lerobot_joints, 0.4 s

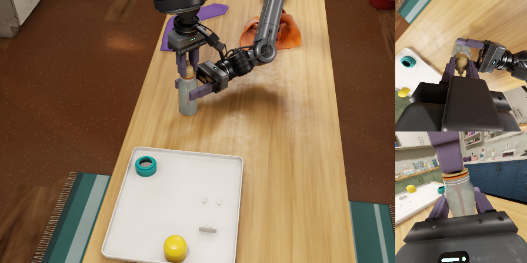R joints 22 25 -99 73 53 14 -134, 402 15 85, 70 71 0, 71 -70 0, 58. L joints 80 10 -109 94 -70 -11 129, 397 10 157, 0 0 -100, -71 -71 0, 29. Torso joints 686. Camera 235 1058 947, 9 -71 -70, -99 -13 0
{"right_j1.pos": 21.7, "right_j2.pos": 25.3, "right_j3.pos": -99.3, "right_j4.pos": 73.3, "right_j5.pos": 52.5, "right_j6.pos": 14.4, "right_j7.pos": -134.2, "right_grip.pos": 62, "left_j1.pos": 80.4, "left_j2.pos": 9.8, "left_j3.pos": -109.0, "left_j4.pos": 94.2, "left_j5.pos": -70.1, "left_j6.pos": -10.8, "left_j7.pos": 129.3, "left_grip.pos": 31, "t1.pos": 686.2}

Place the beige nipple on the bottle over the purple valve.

{"right_j1.pos": 21.7, "right_j2.pos": 25.3, "right_j3.pos": -99.3, "right_j4.pos": 73.4, "right_j5.pos": 52.5, "right_j6.pos": 14.4, "right_j7.pos": -134.2, "right_grip.pos": 55, "left_j1.pos": 80.3, "left_j2.pos": 9.7, "left_j3.pos": -109.2, "left_j4.pos": 94.1, "left_j5.pos": -70.0, "left_j6.pos": -11.0, "left_j7.pos": 129.3, "left_grip.pos": 75, "t1.pos": 686.1}
